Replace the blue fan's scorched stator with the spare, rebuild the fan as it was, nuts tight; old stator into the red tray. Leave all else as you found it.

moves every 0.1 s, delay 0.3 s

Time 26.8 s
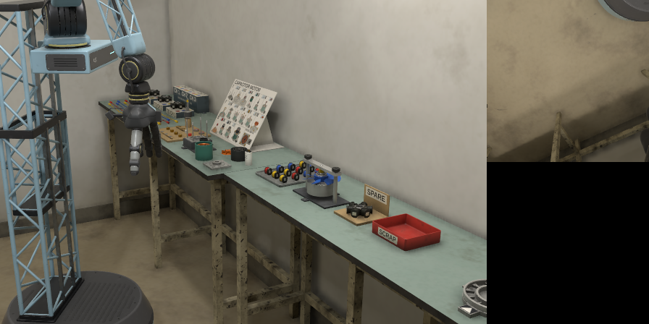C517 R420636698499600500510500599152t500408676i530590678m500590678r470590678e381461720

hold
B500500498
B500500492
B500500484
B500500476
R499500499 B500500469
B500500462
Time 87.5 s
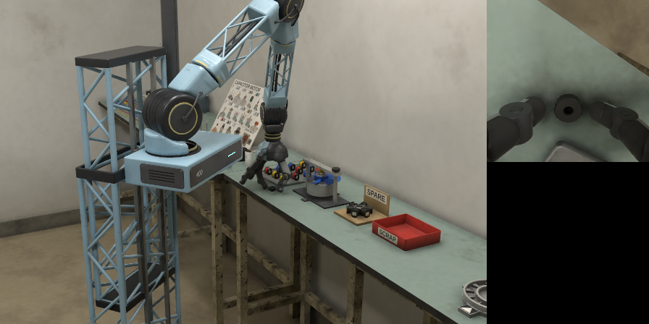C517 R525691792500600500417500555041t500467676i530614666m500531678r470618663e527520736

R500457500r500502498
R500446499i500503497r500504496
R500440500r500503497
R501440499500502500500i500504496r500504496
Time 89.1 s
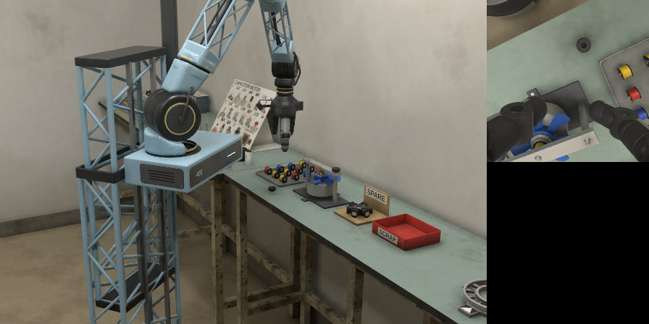C517 R536648784500600500511500599040t500467676i530622660m500531678r470619662e506492713

R520499486500554500500
R520499486500555500500r500505496
R519499486500555499500
R519499486500554499500
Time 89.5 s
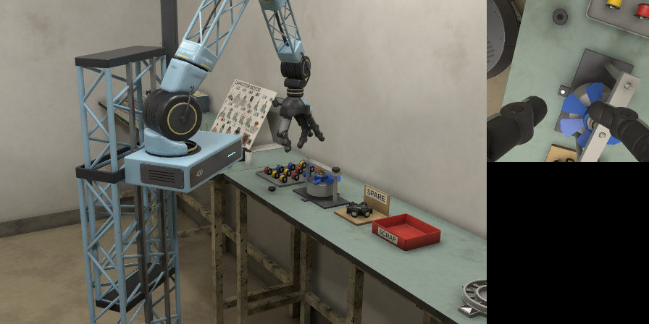C517 R544648778500600500580500560040t500467676i530622660m500531678r470616664e502491716

R519499486500554500500r500505496
R520499486500554500500r500505496
R520500486500554500500
R519499486500554500500
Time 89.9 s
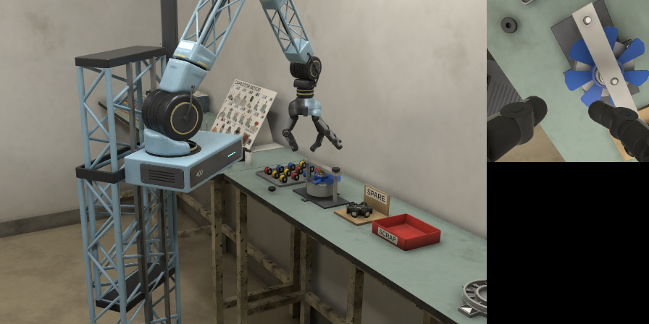C517 R553648772500600500599500483040t500467676i530622660m500531678r470620661e499490719

R519499486500554500500
R519499486499554500500
R520500486499554500500
R520500486500554499500
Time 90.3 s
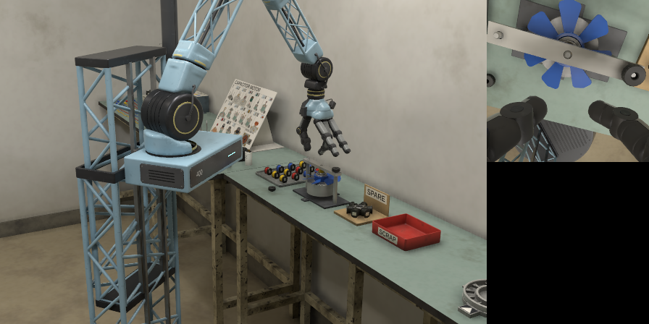C517 R561647766500600500556500417040t500467676i530622660m500531678r470624657e497491723

R520499485500554499500
R518499486500551500500
R516501489500544500500
R512505491500535500500
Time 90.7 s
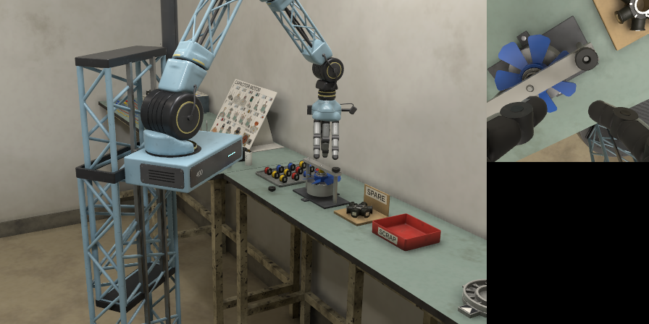C517 R569647760500600500479500402040t500467676i530622660m500531678r470625657e496494729

R508511494500523500500
R505517496499513500500
R502522498
R500522500500501499500
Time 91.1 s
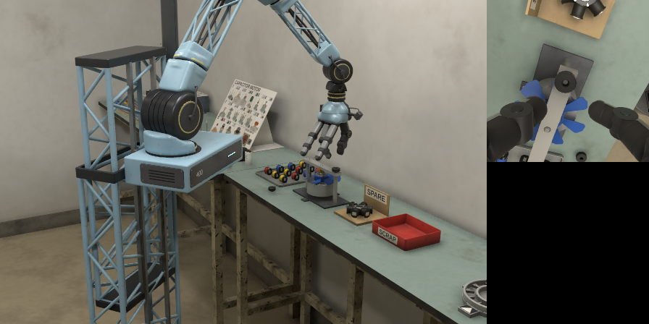C517 R576648755499600500423500436040t500467676i530622660m500531678r470625657e497497735

R499520499
R499515500
R500508500
R500502500
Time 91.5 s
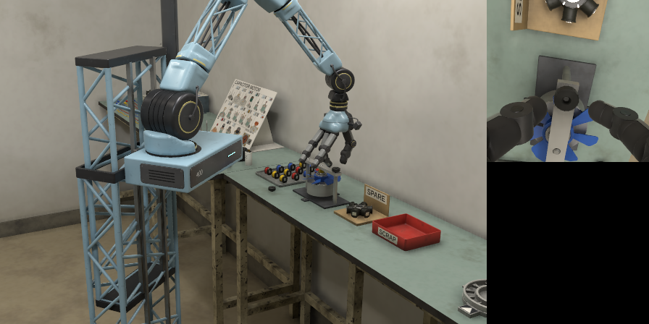C517 R577656754499600499416499446040t500467676i530622660m500531678r470625657e501502739

hold
hold
hold
R500500500500499500500t500501500i500503497
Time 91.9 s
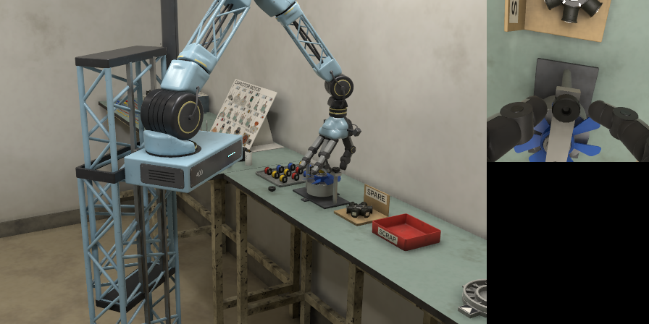C517 R577660754500600500416500446040t500467676i530622660m500531678r470625657e503504740

R500500500500498500500t500504500m500496500
R501500501500497500500t500505500
hold
R500499500500498500500t500505500m500496500
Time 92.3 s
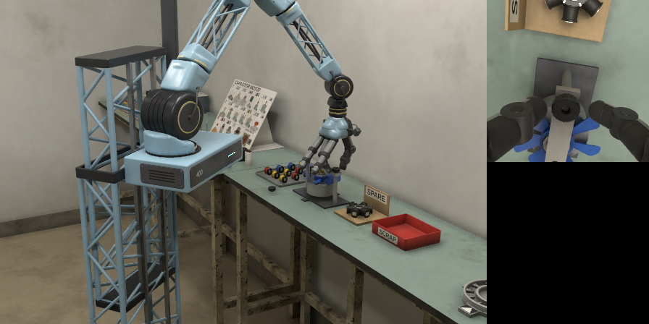C517 R577660754500600500417500445040t500468676i530622660m500531678r470625657e503504740

R499499499500498500500t500504500m500496500
R499500499500497500500t500504500
R500500500500495500500t500501500m500496500
R500500500500486500500t500499500m500496500
